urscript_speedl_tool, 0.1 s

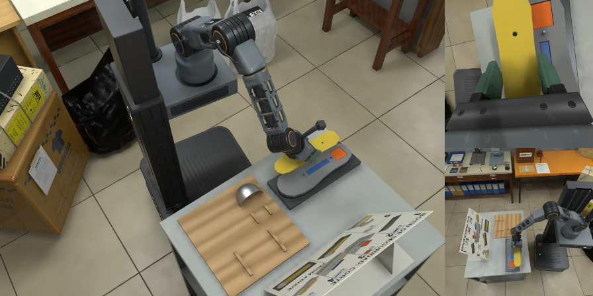R 224 1204 845, 56 75 36, 54 1 -84, 55. Base. Camera 1301, -4 81 58, 100 5 0

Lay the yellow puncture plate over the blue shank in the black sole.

speedl(in_tool([0.003, -0.003, 0.008, 0.00, 0.00, 0.00]), a=5)
rq_move(140)
set_base([0.000, 0.000, 0.00])
